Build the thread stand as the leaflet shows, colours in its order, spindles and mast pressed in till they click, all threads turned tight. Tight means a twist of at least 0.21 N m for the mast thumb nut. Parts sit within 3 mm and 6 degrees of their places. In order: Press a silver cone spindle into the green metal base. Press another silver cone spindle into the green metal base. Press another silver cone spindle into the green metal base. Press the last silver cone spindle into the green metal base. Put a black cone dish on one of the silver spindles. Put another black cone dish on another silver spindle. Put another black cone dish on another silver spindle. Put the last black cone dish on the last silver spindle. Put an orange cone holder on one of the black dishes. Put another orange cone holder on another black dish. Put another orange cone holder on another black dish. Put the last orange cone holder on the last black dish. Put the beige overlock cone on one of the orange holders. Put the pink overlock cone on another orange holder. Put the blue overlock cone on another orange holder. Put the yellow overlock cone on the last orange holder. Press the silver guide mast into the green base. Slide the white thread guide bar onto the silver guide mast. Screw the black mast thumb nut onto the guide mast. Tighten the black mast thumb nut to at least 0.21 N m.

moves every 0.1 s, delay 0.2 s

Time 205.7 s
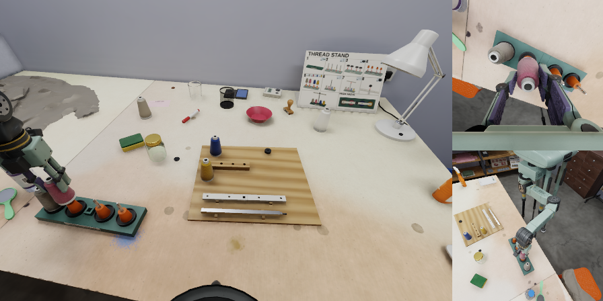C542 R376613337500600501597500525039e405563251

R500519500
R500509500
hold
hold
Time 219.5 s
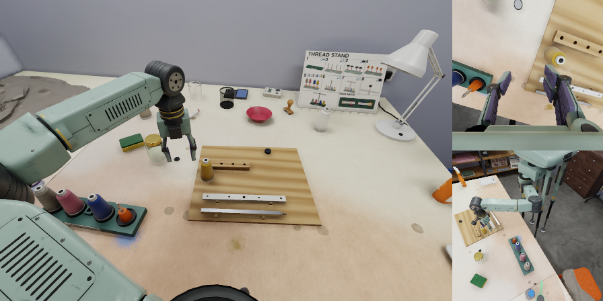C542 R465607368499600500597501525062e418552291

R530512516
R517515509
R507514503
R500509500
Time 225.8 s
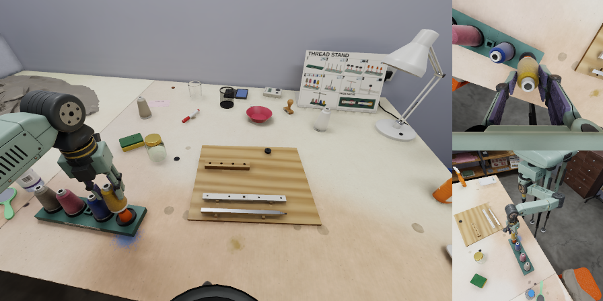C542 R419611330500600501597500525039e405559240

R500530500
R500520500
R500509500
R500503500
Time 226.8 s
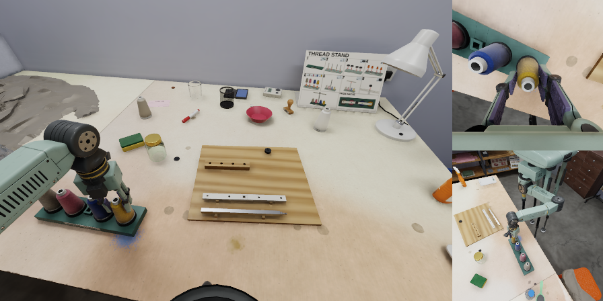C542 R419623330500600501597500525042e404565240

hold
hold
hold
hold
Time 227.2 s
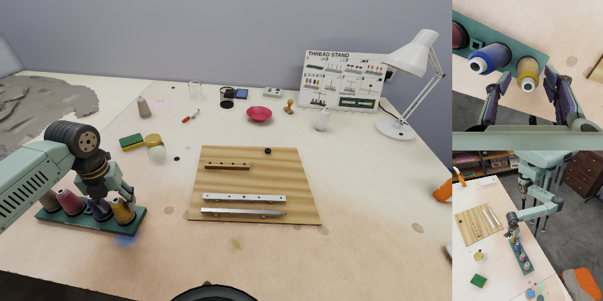C542 R419623330500600501597500525062e404565240

R500489500
R501476500500501500500e501492500
R504462500500503500500
R510457500499506500464
R523465501498512500500
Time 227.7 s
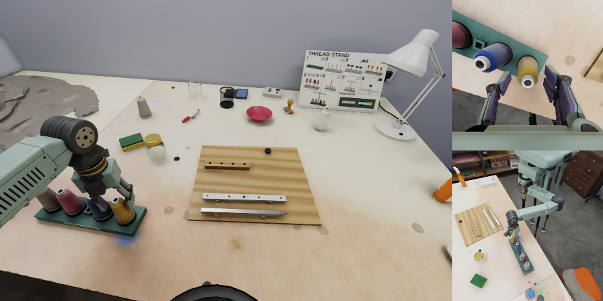C542 R419617330500600501597500524062e405562240

R537477502498520500500
R548495502497526500500
R554505502497530500500
R555512502496531500500
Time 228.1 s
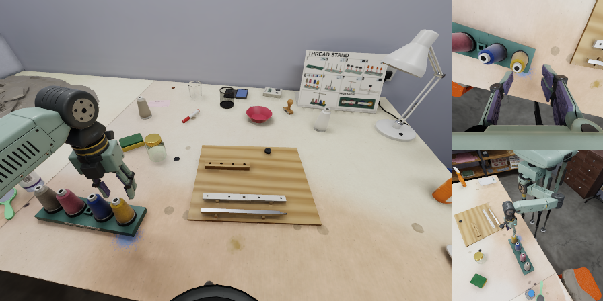C542 R430604331500600500600501504046e406556246

R554513502497530500500
R555514502497531500500
R555514502497531501500
R554513503497530501500
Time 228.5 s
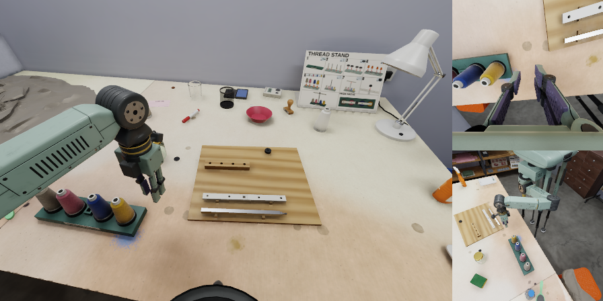C542 R452609331497600495592501461026e406557260

R555513503498530502500
R555513503498530502500
R554513502498530502500e521505553
R554513503498530502500
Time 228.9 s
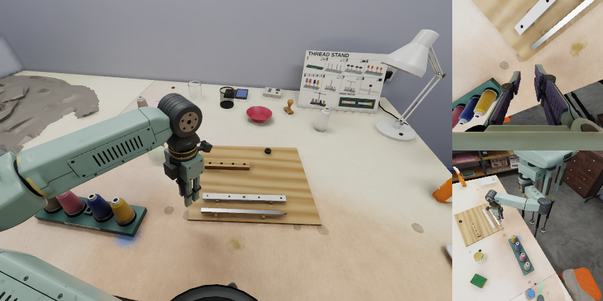C542 R475615333492599494567501426026e412557280

R554514502499531502500
R554514503499530502500
R553515502499529502500
R545517503500525502500
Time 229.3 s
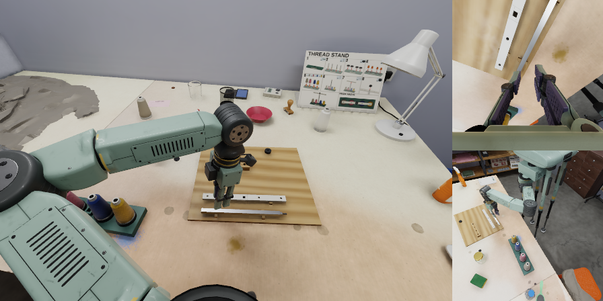C542 R497620334486599496530500404026e425559303

R535519502500520501500
R519519501500511500500
R507516500
R501509500
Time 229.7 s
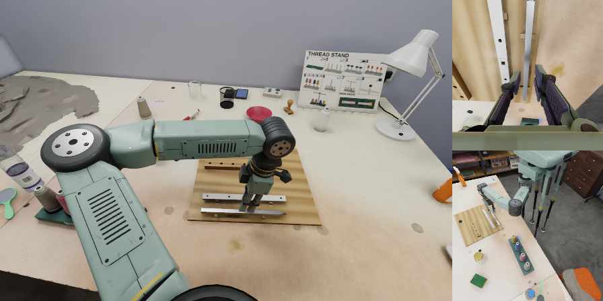C542 R514627335482598500497500400026e437561316

R500503500
hold
hold
hold
hold
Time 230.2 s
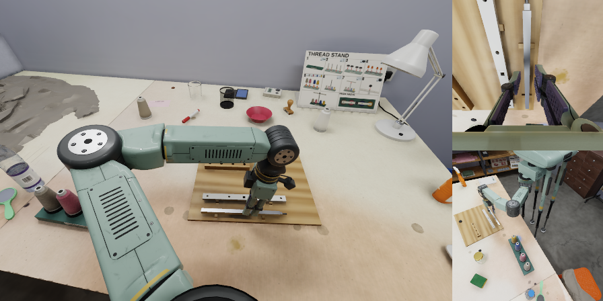C542 R514631335483598500496500400026e437563316

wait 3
R500508500
R500516501500500500495
R500519501
R499515500
R499508500
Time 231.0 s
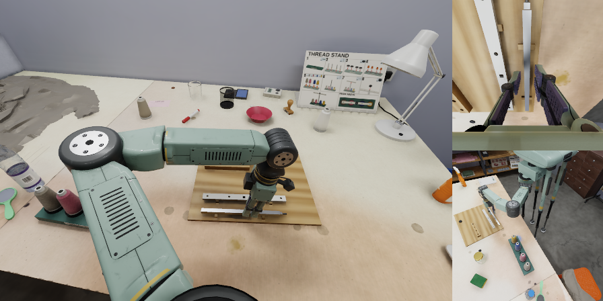C542 R514635335483598500496500400022e437565317

hold
hold
R500500500500500500479
hold
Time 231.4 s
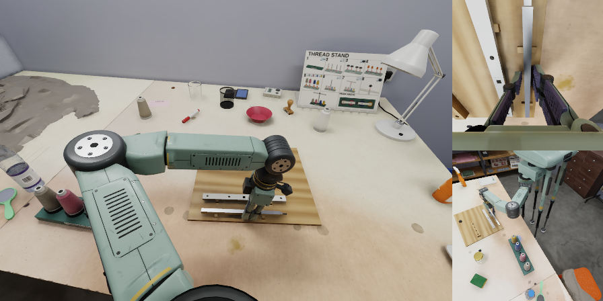C542 R514638335483598500496500400021e437566317

hold
hold
hold
hold
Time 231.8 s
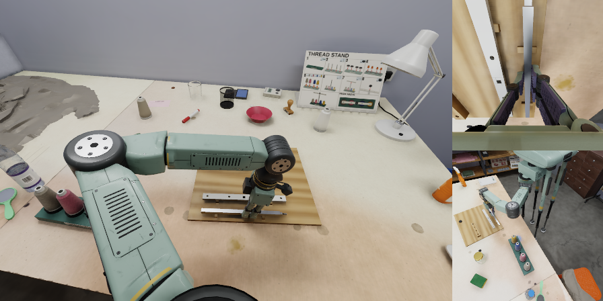C542 R514638335483598500496500400012e437566317

hold
hold
R500488500
R500474500e499489497
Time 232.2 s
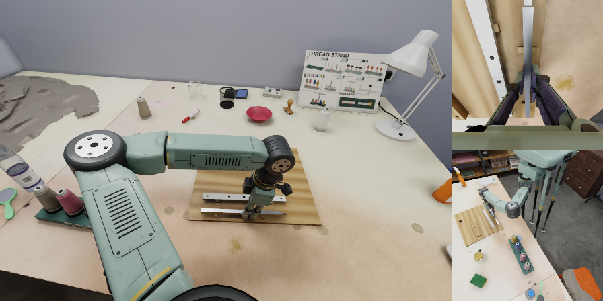C542 R514638335483598500496500400011e437566317

R499458499e499482495
R498450498500499500500e498478493
R496451498
R493462496500497499500
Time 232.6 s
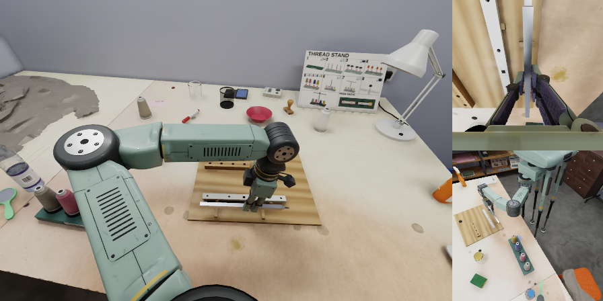C542 R514623335483599501497500400011e436560315

R484474491500494498500
R474481484500491497500
R463482478500487495500
R456480474500484494500e457488437
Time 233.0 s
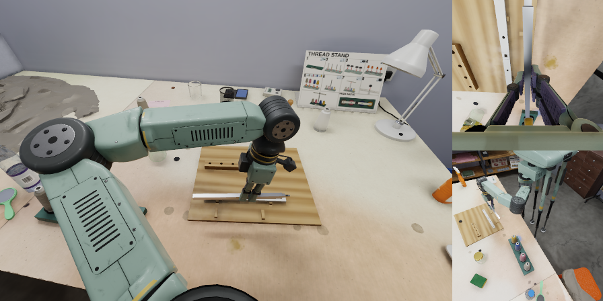C542 R508611331486599500504501400011e429555307

R452479473501482492500e456492424
R452479474502480490500e460505419
R451479478503478487500
R448480482505477485500
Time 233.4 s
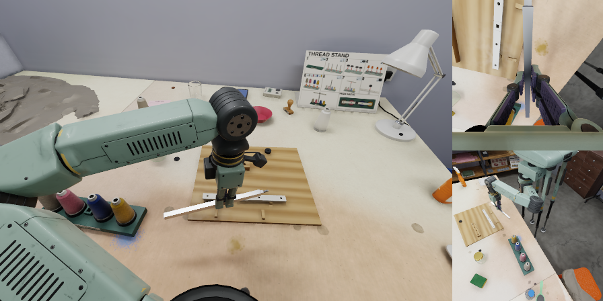C542 R489602320498600501529501404011e412554278

R446481488508476482500
R445482496512476480500
R445483505515476480500
R444484512517477481500
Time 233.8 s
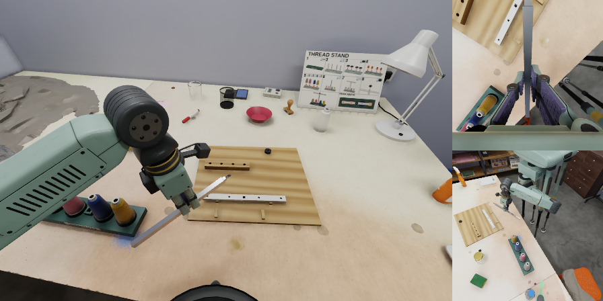C542 R468594315520597515558500419011e404571242

R444485516518479482500
R443485518519480484500
R445484519519482486500
R444483519520483488500
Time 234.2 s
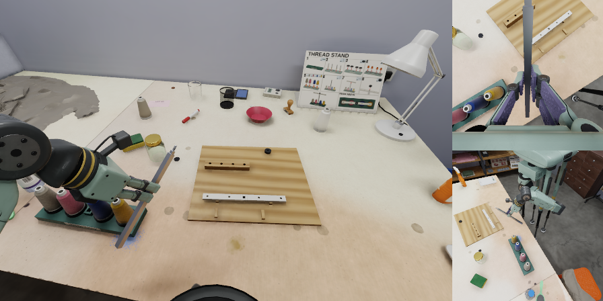C542 R446588320535582546580500440011e408593222

R444482517520485489500
R444481515521486490500
R444479512520487492500
R445479510520487493500
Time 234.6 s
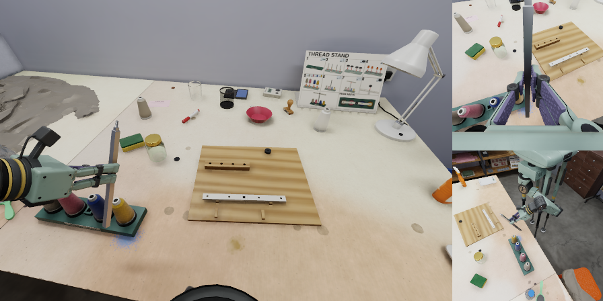C542 R423581327534559573591500458011e414607218

R446478508520488493500
R448479507519488494500
R455482506516490496500
R466488504512493498500
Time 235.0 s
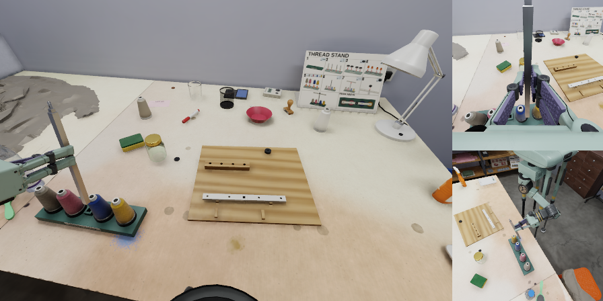C542 R400572330525533591597500474011e417616219

R477503503509495499500
R485521502506496499500
R491536502504498499500
R495544501502499499500
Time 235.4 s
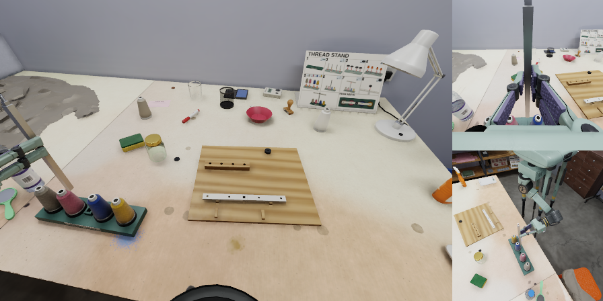C542 R389573331517520596598500482011e420623222

R497547501
R498546500
R500535500500500500500
R500525500
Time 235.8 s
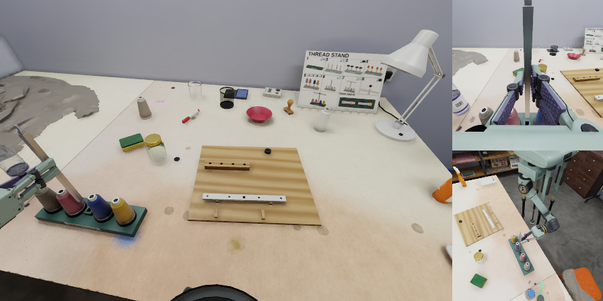C542 R387591331517517597599500483011e429636223

R500511500
R500504500
hold
hold
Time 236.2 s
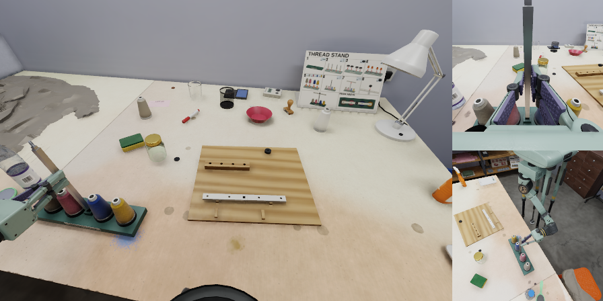C542 R387598331517517597599500483011e433640223

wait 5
R500504500e501501497
R500508501
R500511501
R500510500
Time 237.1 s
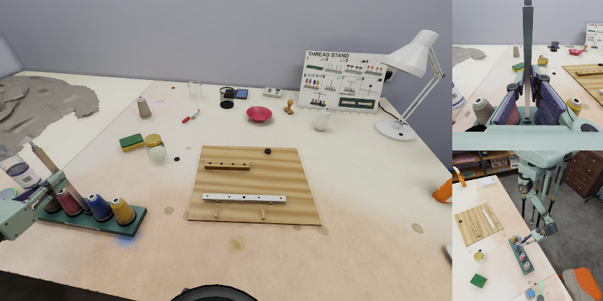C542 R388599331517518597599500483011e433640223

R500506500
R500503500
hold
hold
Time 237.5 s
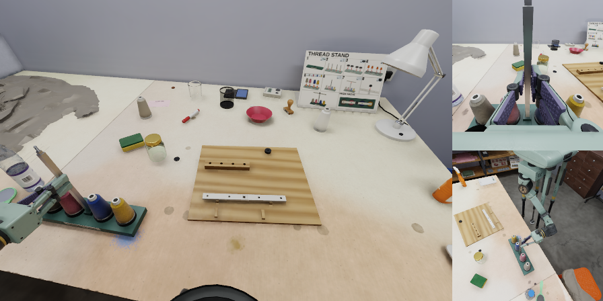C542 R387602332517517597599500483011e435641223

R500505500
R500510500
R500514500
R500514500
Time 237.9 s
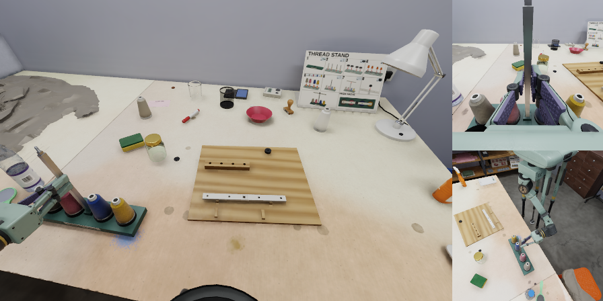C542 R388603332517518597599500483011e436643224

R500513500
R500511500
R500512501
R500509501
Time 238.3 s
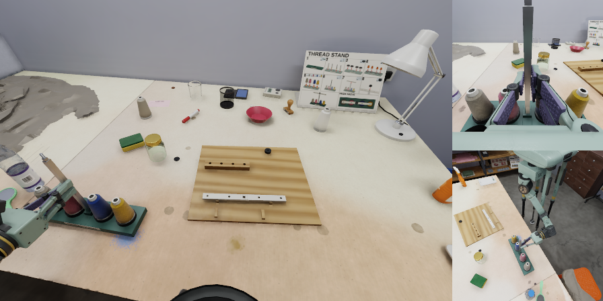C542 R387607332516516597599500483011e438645225

R500503502
R500497502
R500495500
hold
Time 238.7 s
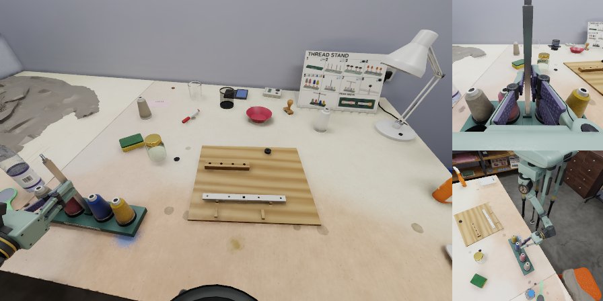C542 R387608332516516597599500483012e438645224

hold
R500496500501500500520
hold
hold
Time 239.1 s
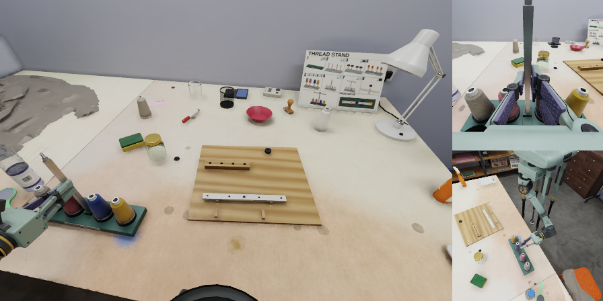C542 R388607332517518597599500483011e437644224

R500501500
hold
hold
R499498495
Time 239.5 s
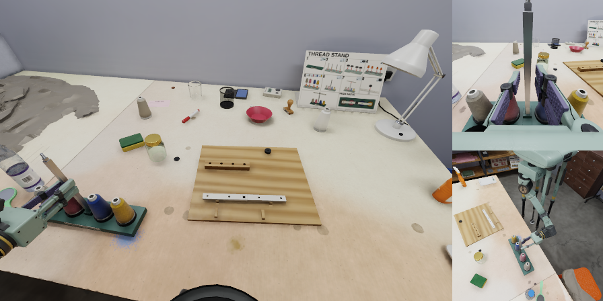C542 R388606332517517597599500483032e437644224

R498493487
R497490481
R497490481
R497493487
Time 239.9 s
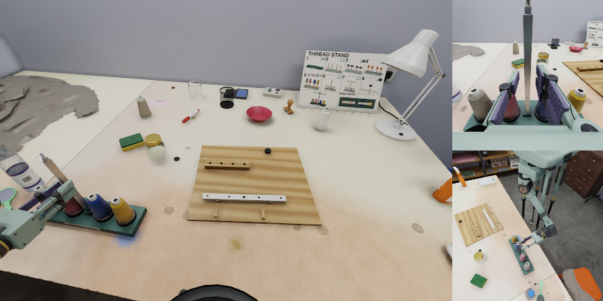C542 R387604328517517597599500483032e437643222

R499496494
hold
R500500500
hold
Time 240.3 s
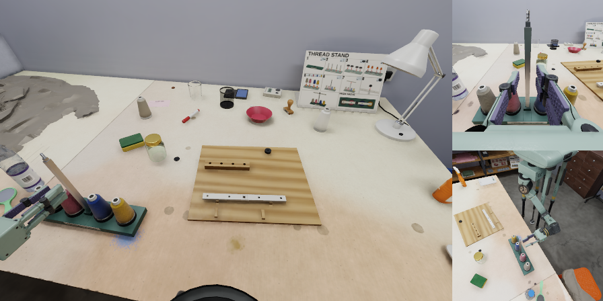C542 R386602324517517597599500483032e437642220

R500494500
R500482500
R500467500500500500508
R501454500499500500500
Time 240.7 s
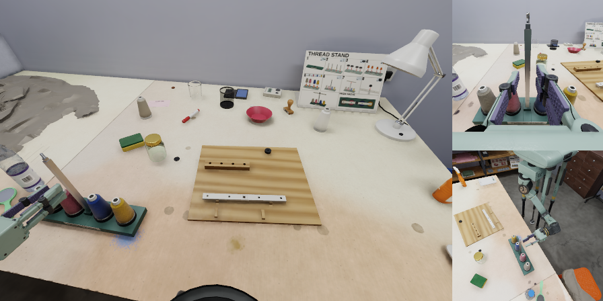C542 R386599324517517597599500483032e435641220

R501449500499499501500
R502454500498498501500
R502468500497497500500
R503483499496496500500
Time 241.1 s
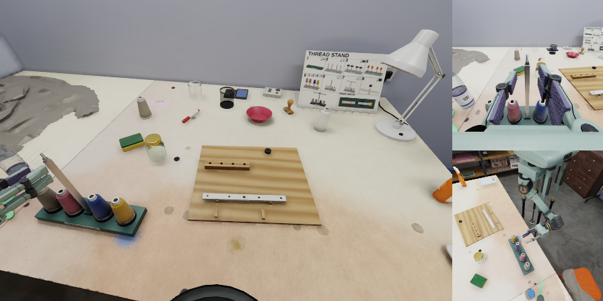C542 R387580324516520597599500484040e425629218

R507498499490492501500
R514510498482487501500e496476477
R520516496476482501500
R525518492473480499500
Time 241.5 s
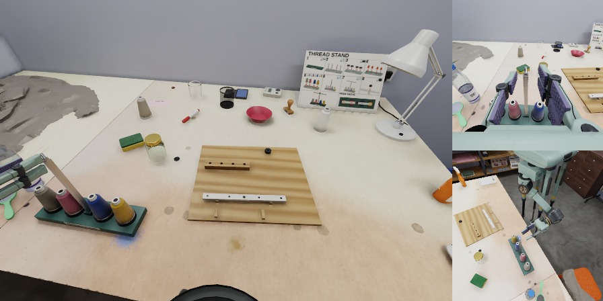C542 R390578323505534594600499495040e422621213

R530516489473479497500
R536514485473477495500
R543511482474477493500
R551509482475476490500
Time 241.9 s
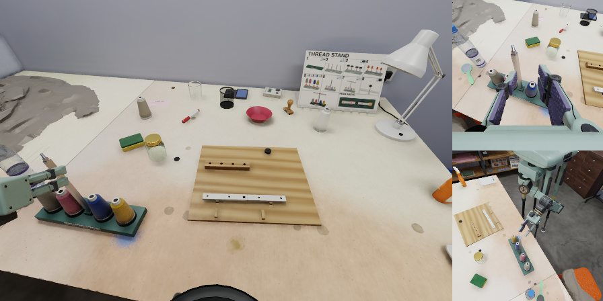C542 R401584319481566573597500525040e418601204

R554507485479477489500
R557506489482478489500
R559506494484479489500e493424531
R559505499486481489500e498426537
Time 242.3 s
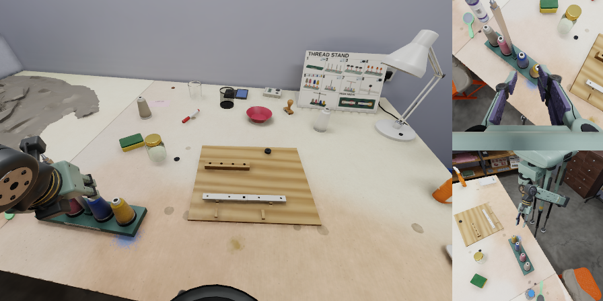C542 R423588313472587542583500555040e411574211

R559505503488482489500
R560506509490482489500
R560507513492482489500e499466562
R559507516494483489500e502475563
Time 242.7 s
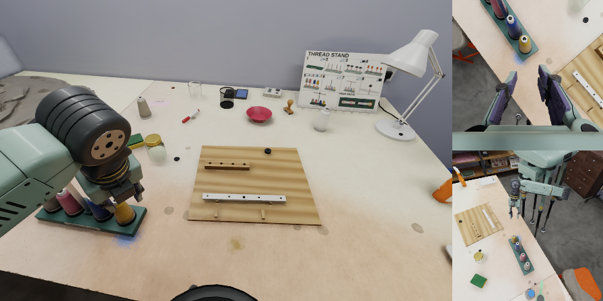C542 R447590314476595519565501576040e411547229

R557507520495484490500e504483565
R556507523496485490500e506494570
R555508526497485491500e508502571
R553510528497485492500e511508570
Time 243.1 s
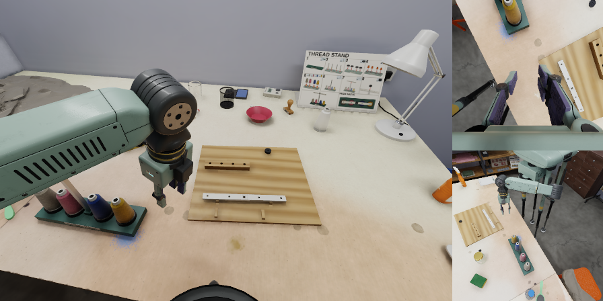C542 R469593321485599507546501589040e412539256

R551510531498485493500e516510567
R550510533499485493500e522505559
R549510534500485494500e524509556
R547511534500486494500e525514553
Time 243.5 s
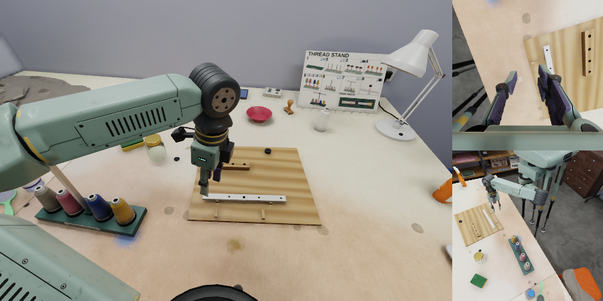C542 R490597333492600501526501597040e419541283

R541510531500488495500e523513544
R531508524500490496500
R523513517501493497500
R515525512501496497500
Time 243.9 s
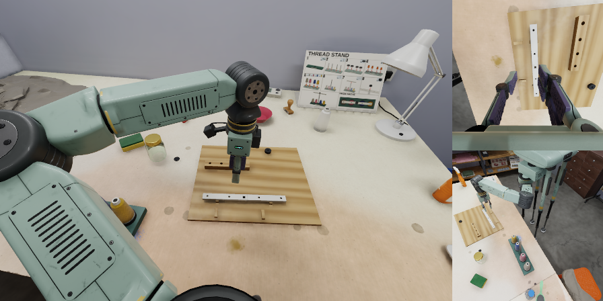C542 R506601345497600499508501600040e429544301

R509538508501497498500
R505545505
R503546502e499523509
R502545501e500520508
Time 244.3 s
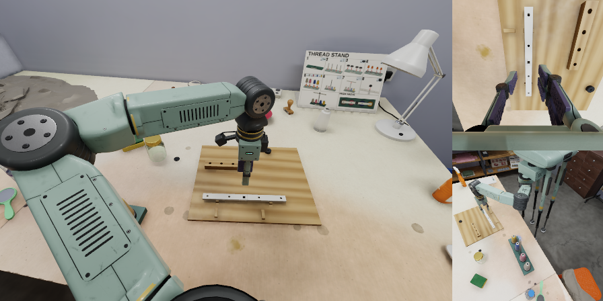C542 R510615349499600500503500600040e431549306

R501539500e501511505
R500528500e501505503
R500517500
R500507500
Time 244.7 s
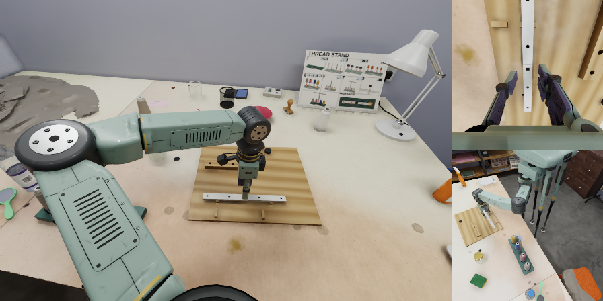C542 R511631349499600500503500600040e431555309

hold
hold
hold
hold
hold
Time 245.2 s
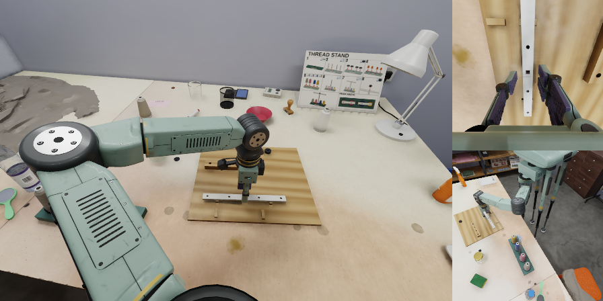C542 R511633349500600500503500600040e431556309

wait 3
R500506500
R500512501500500500491
R500515501
R500512501
hold
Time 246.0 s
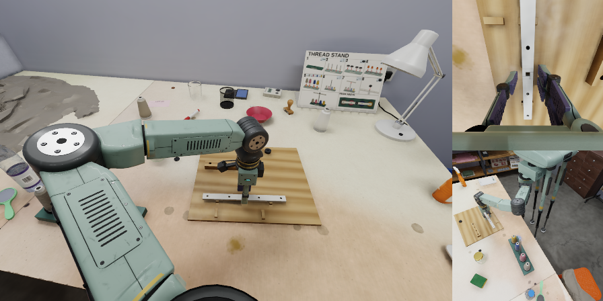C542 R511637349500600500503500600032e431558310

R500502500
hold
R500500500500500500469
hold
hold
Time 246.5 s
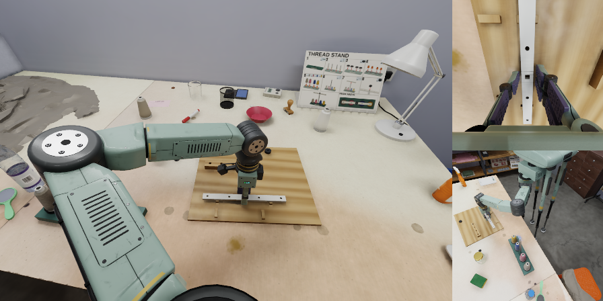C542 R511639349500600500503500600031e431559310

hold
hold
hold
hold
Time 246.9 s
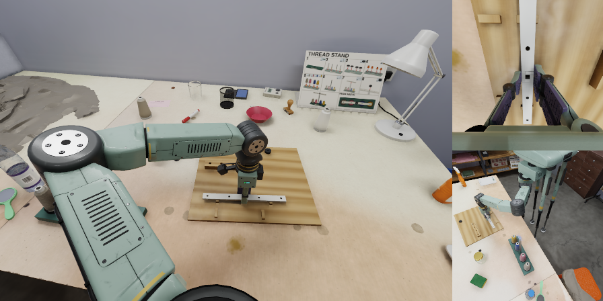C542 R511639349500600500504500600022e431559310

hold
R498491500
R494480500
R480470499
R466466497500501500500
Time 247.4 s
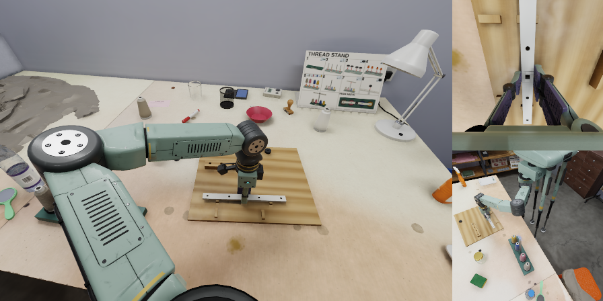C542 R510636349500600500503500600021e431557309

R454466496
R450468496499502500500
R449472496e476495459
R448472497499502501500e479496460
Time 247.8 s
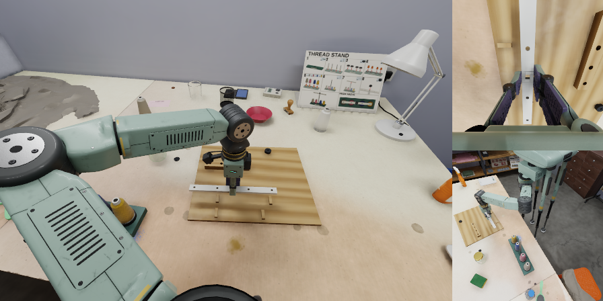C542 R496623348500600501504499600021e421551294

R447473496
R448473496500502501500
R447472496
R447472496500502500500
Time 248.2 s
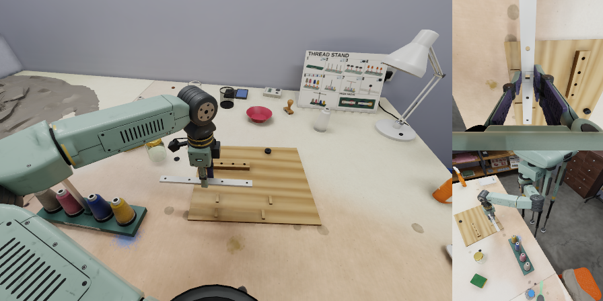C542 R475611347500600500507500600021e413549277

R448473497
R448474497499502500500e494500475
R447473497e496499478
R447473496500502501500e497499481
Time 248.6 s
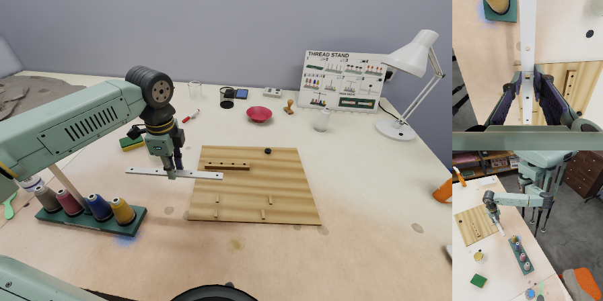C542 R453600345501600501509499600021e410548264

R447472497
R448472497500502501500
R448473497
R447472496500502501500
